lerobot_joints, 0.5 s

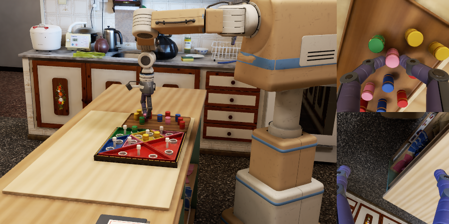R joints 125 1 -105 78 -84 36 74, 400 -89 1172, 0 0 -100, 0 100 0, 126, tips 0 -74 146, 0 74 147. L joints 87 52 -113 87 -64 -1 -62, 385 418 890, 0 0 -100, 99 -12 0, 17, tips 0 16 146, 0 -17 146. Torso joints 595. Base. Camera -1087 1093 1430, 84 -45 -31, -46 -89 3
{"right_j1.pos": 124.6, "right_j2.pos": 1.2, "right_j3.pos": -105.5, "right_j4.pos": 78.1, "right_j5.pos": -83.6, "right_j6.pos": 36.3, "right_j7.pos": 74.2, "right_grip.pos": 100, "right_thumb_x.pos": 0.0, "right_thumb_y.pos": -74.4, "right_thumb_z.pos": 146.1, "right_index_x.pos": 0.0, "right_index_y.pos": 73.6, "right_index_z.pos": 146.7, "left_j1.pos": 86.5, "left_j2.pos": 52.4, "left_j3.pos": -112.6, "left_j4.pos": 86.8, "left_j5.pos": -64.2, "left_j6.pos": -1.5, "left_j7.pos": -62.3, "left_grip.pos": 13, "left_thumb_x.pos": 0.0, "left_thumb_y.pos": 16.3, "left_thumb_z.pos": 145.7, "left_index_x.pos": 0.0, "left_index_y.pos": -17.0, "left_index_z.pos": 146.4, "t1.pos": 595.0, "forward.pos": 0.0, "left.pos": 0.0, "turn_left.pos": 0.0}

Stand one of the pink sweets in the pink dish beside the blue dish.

{"right_j1.pos": 124.6, "right_j2.pos": 1.2, "right_j3.pos": -105.5, "right_j4.pos": 78.2, "right_j5.pos": -83.6, "right_j6.pos": 36.3, "right_j7.pos": 74.3, "right_grip.pos": 100, "right_thumb_x.pos": 0.0, "right_thumb_y.pos": -74.4, "right_thumb_z.pos": 146.1, "right_index_x.pos": 0.0, "right_index_y.pos": 73.6, "right_index_z.pos": 146.7, "left_j1.pos": 93.4, "left_j2.pos": 59.8, "left_j3.pos": -110.3, "left_j4.pos": 96.2, "left_j5.pos": -72.2, "left_j6.pos": -0.7, "left_j7.pos": -59.7, "left_grip.pos": 2, "left_thumb_x.pos": 0.0, "left_thumb_y.pos": 7.8, "left_thumb_z.pos": 142.0, "left_index_x.pos": 0.0, "left_index_y.pos": -4.0, "left_index_z.pos": 141.7, "t1.pos": 595.0, "forward.pos": 0.0, "left.pos": 0.0, "turn_left.pos": 0.0}
